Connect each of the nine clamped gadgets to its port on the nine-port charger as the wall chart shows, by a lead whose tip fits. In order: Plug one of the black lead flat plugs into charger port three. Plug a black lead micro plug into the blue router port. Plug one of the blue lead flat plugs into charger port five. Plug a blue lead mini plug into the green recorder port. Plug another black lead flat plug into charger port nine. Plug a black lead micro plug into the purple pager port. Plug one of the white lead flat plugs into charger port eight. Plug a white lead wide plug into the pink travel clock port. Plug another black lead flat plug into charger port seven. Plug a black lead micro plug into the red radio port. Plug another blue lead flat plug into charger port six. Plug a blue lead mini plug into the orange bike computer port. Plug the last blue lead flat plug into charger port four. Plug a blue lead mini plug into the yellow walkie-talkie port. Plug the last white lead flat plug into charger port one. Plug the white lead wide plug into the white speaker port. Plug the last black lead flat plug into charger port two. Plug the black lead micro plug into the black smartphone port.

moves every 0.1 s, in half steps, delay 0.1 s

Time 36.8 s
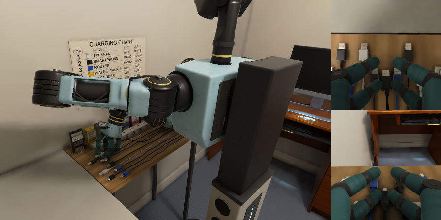C524 R523642510560541569575501434013t519486631i519514631m481510629r481487630e536563496 L445635422472591468425500566016t519517631i519484631m481488630r481515631e430551378

L502498501
hold
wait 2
Rt500495500i500505500m500508499r500491499
Rm500507498r500493498
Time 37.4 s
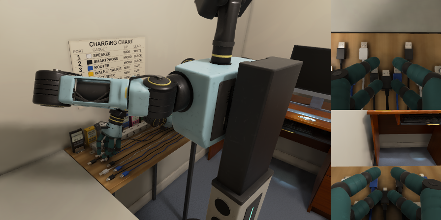C524 R523642510560541569575501434013t519485631i519514631m481510629r481487630e536563496 L445635422472591468425500566016t519517631i519484631m481488630r481515631e430551378

Rm500507498
Rm500507498r500492499
Rm500510500r500489501
Rm500509501r500489502
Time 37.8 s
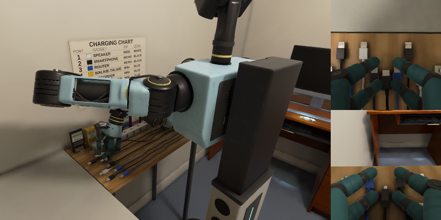C524 R523642510560541569575501434022t519481631i519519631m481517627r481480628e536563496 L445635422472591468425500566016t519517631i519484631m481488630r481515631e430551378

Rm500503502r500494503
Rm500499502r500503503
Rm500497501r500507502
Rm500497501r500507502
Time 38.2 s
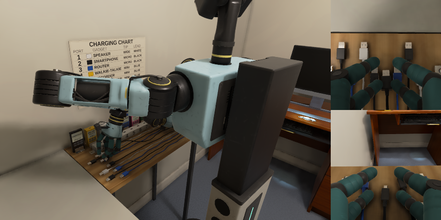C524 R523642510560541569575501434023t519481631i519519631m481522629r481474630e536563496 L445635422472591468425500566016t519517631i519484631m481488630r481515631e430551378

Rm500498500r500510500
R504502499r500513498
Rr500514495
R504500499r500509496
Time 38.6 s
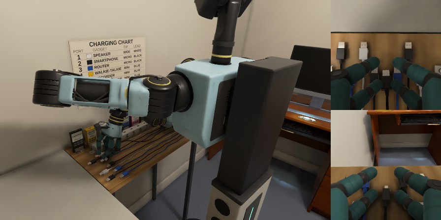C524 R523642510560541569575501434023t519481631i519519631m481520629r481481631e536562496 L445635422472591468425500566016t519517631i519484631m481488630r481515631e430551378

R502490499r500502497e498490499
R502478499500502500500r500495499e498484501
R499472498500512500500m500500501r500493501e496484499
R495474494500524500500m500500502r500494502
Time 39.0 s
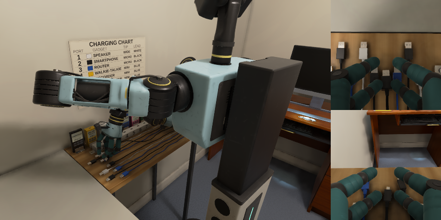C524 R523640510560541569575501434023t519481631i519519631m481520629r481485628e535561496 L445635422472591468425500566016t519517631i519484631m481488630r481515631e430551378

R493476494500532500500r500496503
R493480494500532500500
R497486497500522500500
hold
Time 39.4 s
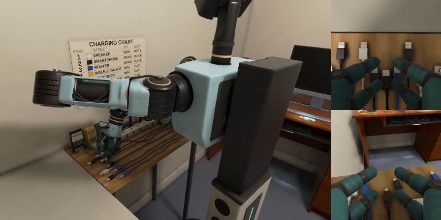C524 R521636509571541557562501422023t519481631i519519631m481520630r481480631e535561496 L445635422472591468425500566016t519517631i519484631m481488630r481515631e430551378

R502496499
hold
hold
R508508500500486500500t500505500i500495500m500496501r500505500
R514518502498476499500
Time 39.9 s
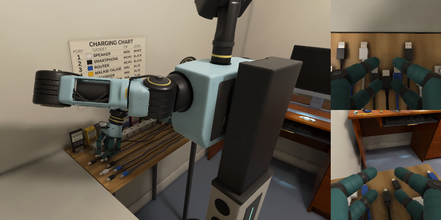C524 R521635509572541556561501421021t519481631i519519631m481519631r481481631e535561496 L445635422472591468425500566016t519517631i519484631m481488630r481515631e430551378

R514524502498476499500i500496500m500496500r500505500
R510526501t500503499i500496499m500496499r500504499
R506528500t500501500i500499500m500498500r500501500
R502528501
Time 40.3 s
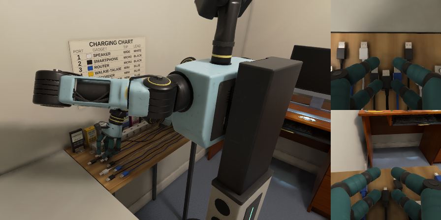C524 R523639509566541563569500428012t519486631i519514631m481515631r481485631e536561496 L445635422472591468425500566016t519517631i519484631m481488630r481515631e430551378

Rt500499500
R502508501
hold
hold
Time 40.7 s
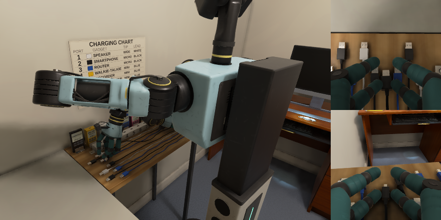C524 R523642509566540563569500428013t519485631i519514631m481515631r481485631e535564495 L445635422472591468425500566016t519517631i519484631m481488630r481515631e430551378

Rm500492499r500508499
Rm500484493r500516493
hold
Rm500485493r500511495
Rm499486494r500509496
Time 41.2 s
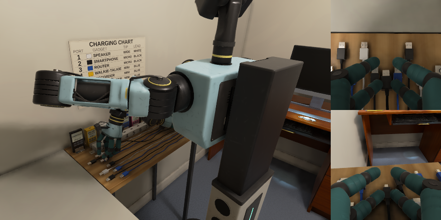C524 R523642509566541563569499428013t519485631i519514631m481514631r481491629e535564495 L445635422472591468425500566016t519517631i519484631m481488630r481515631e430551378

R500506500501500502500m499487494
Rm499487495
Rm499487495r500508496
Rm498488495
Rm498488496
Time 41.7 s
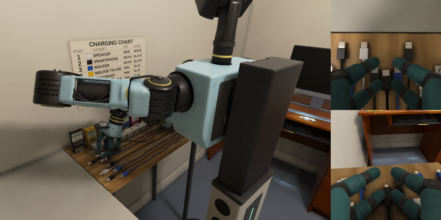C524 R523642509566540563569500428013t519485631i519514631m481514631r481490629e535564495 L445635422472591468425500566016t519517631i519484631m481488630r481515631e430551378

Rm498489496
Rm498489496
R502506501m498490496
R502504501m498490497r501508497
R501492498500504508500m497491497r501508497
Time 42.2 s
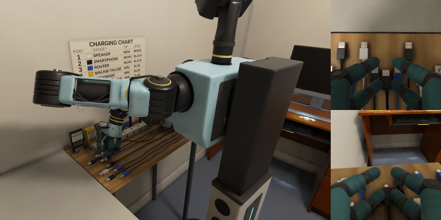C524 R523642509566540563569500428013t519485631i519514631m481514631r481491629e535564495 L445635422472591468425500566016t519517631i519484631m481488630r481515631e430551378

R501478498499510516500m497491497r501508497
R501464496499516525500m496491496r501509496
R506458495500520529500m496491496r501509496e520448531
R506456493499522531500m496491496r501509496
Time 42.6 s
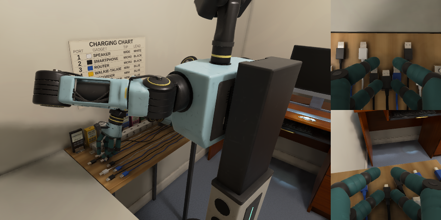C524 R523637509565548558563507423013t519485631i519514631m481514631r481490629e538558500 L445635422472591468425500566016t519517631i519484631m481488630r481515631e430551378

R506460495500522529500m496491496r501509496
R503472497498516520500m496491496r501509496
R502488499499508510500m496490496r502509496
Rm495490496r502509496
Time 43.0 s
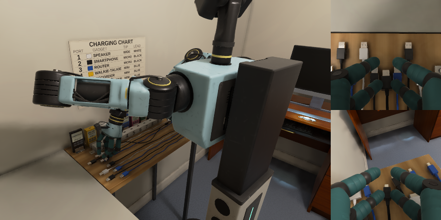C524 R523632508563557552554515417013t519485631i519514631m481514630r481490629e542552503 L445635422472591468425500566016t519517631i519484631m481488630r481515631e430552378

hold
hold
R489484487501510513500 L504486499508488502500
R477468472499518527500 L507474498516476503500
R466456461498526537500 L507466498520468502500
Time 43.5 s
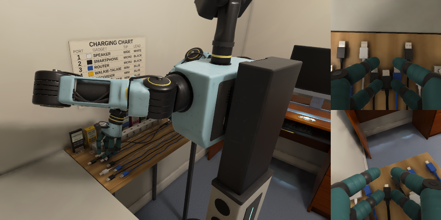C524 R521630506562562549549519415013t519485631i519514631m481514630r481490629e543550504 L445634422473592470421497562016t519517631i519484631m481488630r481515631e430551376

R465454456497528539500 L509464498522466502500
R463456456497528539500 L508464500522466502500
R463456456499528539500 L506464502522466502500
R462458458499528539500 L505466504521466500500
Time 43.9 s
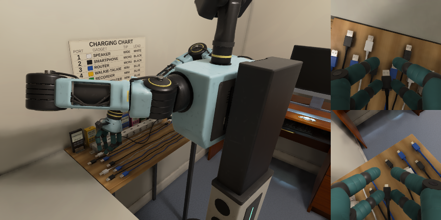C524 R515624499554574540532526409013t519485631i519514631m481514630r481490629e545546506 L447628422477595477412490546016t519517631i519484631m481488630r481515631e430550370

R461458455497528539500e513468504 L505466504521466500500
R461460455497526539500 L507466506520466502500
R459462455497526539500 L506466508522466502500
R459464455497528541500 L504466509522466502500
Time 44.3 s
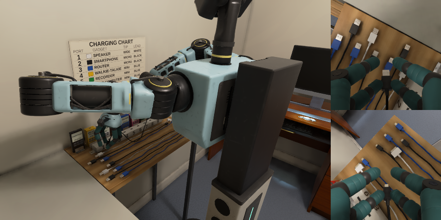C524 R507617491541586532510530405013t519485631i519514631m481514630r481490629e547540506 L447622423481597485404485525016t519517631i519484631m481488630r481515631e431550363

R457464454497528541500 L503468511522466502500
R455466454497528541500 L501470513522466502500
R451470453497528539500 L500470515523466500500
R449476452497528539500e495484490 L497470518523466500500
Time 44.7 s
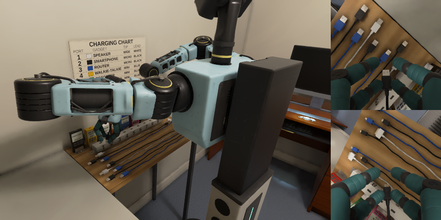C524 R499611483524594525486529405013t519485631i519514631m481514630r481490629e549537507 L447617425482598495402482502016t519517631i519484631m481488630r481515631e432549358

R447482453497526539500 L496470520521466500500
R441488458497526541500 L496474522520466502500
R437494465497526541500 L495474524522466502500e504488495
R433498481498526541500 L495476526522466502500e502490494
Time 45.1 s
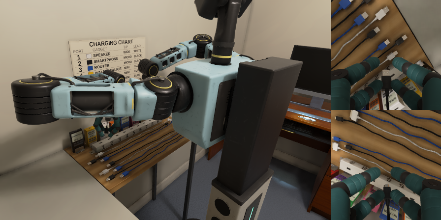C524 R488608475505598522465522409013t519485631i519514631m481514630r481490629e547535505 L446612429482598504404483480016t519517631i519484631m481488630r481515631e433549355

R431500495498526541500 L493478525522466502500
R432500514498526541500 L492482527522466502500
R434502527497526541500 L492484527522466502500
R439506539497528541500 L494484529522466502500
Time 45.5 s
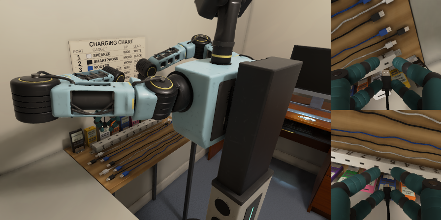C524 R475608475485597522447511416013t519485631i519514631m481514630r481490629e545535503 L444609434479597513410486458016t519517631i519484631m481488630r481515631e434548354

R441512545497526539500 L494486529522466502500
R439528553500518529500e495524503 L494488529523466500500
R438542557501510517500e481532493 L492490529525466501500
R449550548 L489492530524466503500
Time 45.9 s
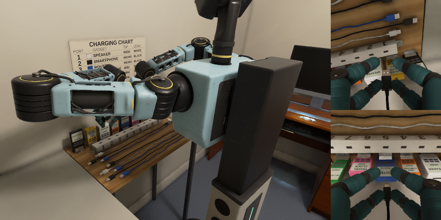C524 R463611482470592523434497425013t519485631i519514631m481514630r481490629e545538505 L443607439475595521421493439016t519517631i519484631m481488630r481515631e433548355

R465548536 L490492528522468502500
R484534520 L494494521514478502500
R497518510 L499496510508488500500
hold
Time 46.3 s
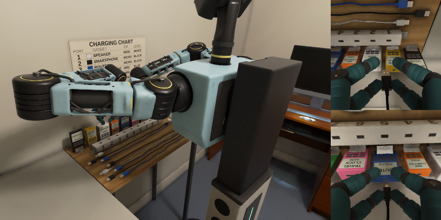C524 R457618488469592524434497425013t519485631i519514631m481514630r481490629e542544503 L440606444470592527433500426016t519517631i519484631m481488630r481515631e433548357

hold
hold
R504500501499500502500m500491499
R504500501m500484493
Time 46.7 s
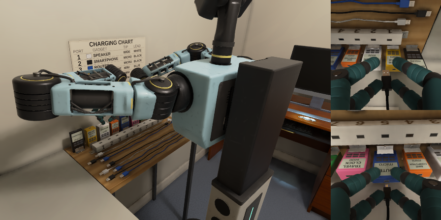C524 R457619488468592524434497425013t519485631i519514631m481514630r481490629e542544503 L440606444470591527434500425016t519517631i519484631m481488630r481515631e433548357

hold
hold
Rm500486493r500511495
Rm500487494
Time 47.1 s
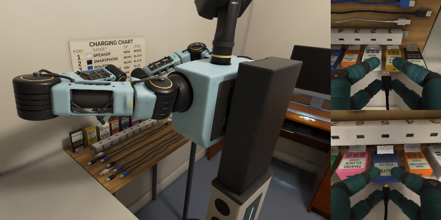C524 R457619488468592524434496425013t519485631i519514631m481512630r481489630e542544503 L440606444470591527434500425016t519517631i519484631m481488630r481515631e433548357

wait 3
R499504498505500491500
R497510495509500484500
R495512496509500484500
R494510500
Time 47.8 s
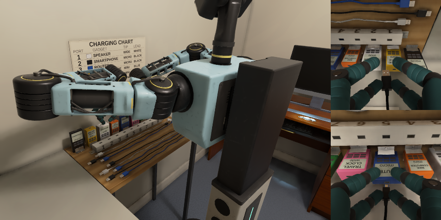C524 R457620488472592526434501425013t519485631i519514631m481512630r481489630e540545501 L441605444470591527434500425016t519517631i519484631m481488630r481515631e433548357

R496506505
R498506506
R501506504
R502510501501498502500
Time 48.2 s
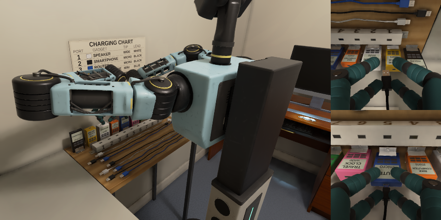C524 R456621489475593528434505425013t519485631i519514631m481512630r481489630e538546499 L440606444470591527434500425016t519517631i519484631m481488630r481515631e433548357

R506512502501484502500
R507514504501474502500
R505514504501490502500
R500512500502516501500
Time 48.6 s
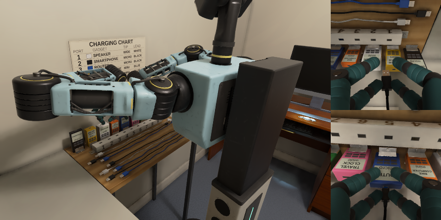C524 R456623489471592526441505420013t519485631i519514631m481511629r481488630e539547501 L440606444470591527434500425016t519517631i519484631m481488630r481515631e433548357

R498508493500536500500e473506471
R496510493500540500500e473508469
R499510498498516499500e487504486
R505508504498486499500
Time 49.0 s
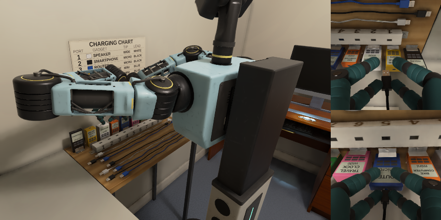C524 R455624488475592531429505430013t519485631i519514631m481511629r481488630e536548497 L441605444470591527434500425016t519517631i519484631m481488630r481515631e433548357

R508504509498464499500
R510506509500460500500
R505506506500484500500
R501506498501512498500
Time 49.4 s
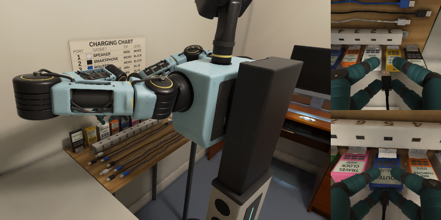C524 R456624489471592528439505421013t519485631i519514631m481510629r481488630e538547500 L441605444470591527434500425016t519517631i519484631m481488630r481515631e433548357

R499506498499526498500
R499506498499522498500
R502500499498508499500
R504496501500498500500
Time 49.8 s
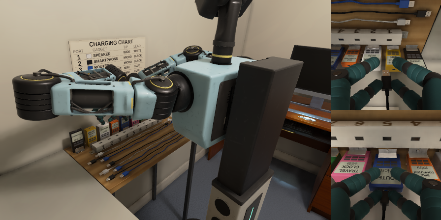C524 R455624489474592530433505426013t519485631i519514631m481510629r481487630e537548498 L440605444470591527434500425016t519517631i519484631m481488630r481515631e433548357

R504496501500494500500
hold
L504498499
R504498499
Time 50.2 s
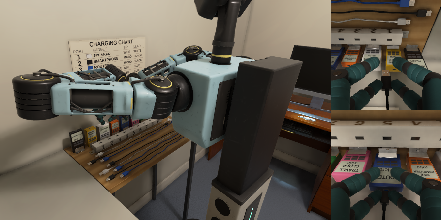C524 R455624489474592530434505425013t519485631i519514631m481510629r481487630e537548499 L440606444470591527434500425016t519517631i519484631m481488630r481515631e433548357

hold
R504494499 L502500499498502501500
R510468495 L505504491494510500500
R518438487499500498500e511462505 L509508484487518501500
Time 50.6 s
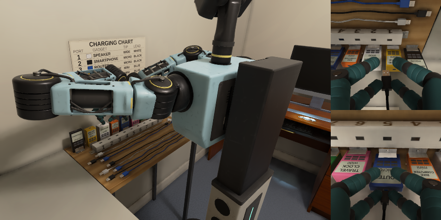C524 R456624489474592529434505425013t519485631i519514631m481511629r481487630e537547499 L440606444470591527434500425016t519517631i519484631m481488630r481515631e433548357

R532424476500494492500e512452503 L511512478484526499500
R542428469501488484500 L511514476482528499500
R551448469501480473500 L511514478482528499500
R555466474502476465500 L510514480482528499500
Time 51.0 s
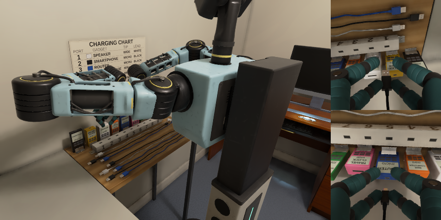C524 R460613485476593529436508423013t519485631i519514631m481511629r481487630e540540500 L442608441473594523424494435016t519517631i519484631m481488630r481515631e433548356

R560482488501474461500 L510514480482528499500
R565492500501474461500 L508514479482528499500
R566498509501474461500 L510514480482528499500
R564504516501474461500 L510514480482528499500
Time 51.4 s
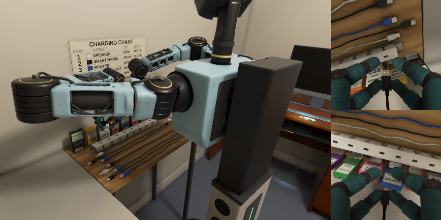C524 R470609482492596527451520415013t519485631i519514631m481511629r481487630e541537500 L443610437477596517414489450016t519517631i519484631m481488630r481515631e433549355

R563508520502474459500 L510516480480528498500
R560510524503474459500e500500500 L507516481480528498500
R559512525503474461500 L507516481482528499500
R557512527503474461500 L509516482482528499500
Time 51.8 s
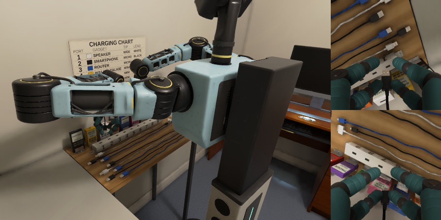C524 R481610485510595528471530409013t519485631i519514631m481511629r481487630e542538502 L444613433481598509407485467016t519517631i519484631m481488630r481515631e433549356

R557514527501474461500 L509516482482528499500
R557514527501472461500 L509516484482528499500e496494513
R554516528501472461500 L506516485482528499500
R554516530503474461500e493508496 L506516485482528499500
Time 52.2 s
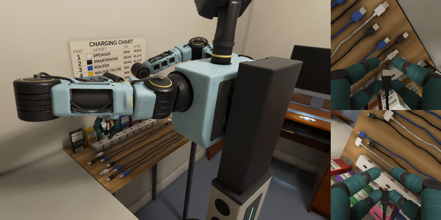C524 R491612490527591532494535406013t519485631i519514631m481511629r481487630e543539502 L445617430482598502403483485016t519517631i519484631m481488630r481515631e432549357

R552518530503474461500 L508516486482528499500
R552518530503474461500 L508518486482528499500
R550520527503474461500 L508518488481528501500
R550520529503474461500 L508520488481528501500
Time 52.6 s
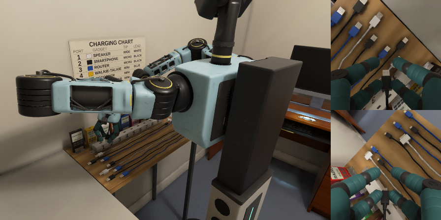C524 R500615495541583538517534408013t519485631i519514631m481511629r481487630e542540502 L446620427483598494402483504016t519517631i519484631m481488630r481515631e432548360

R548522528503474461500 L508520488482528499500
R549526527502474463500 L508520488482528499500
R547528526502472463500 L505520489484528499500
R545530525502472463500 L505520491484528499500
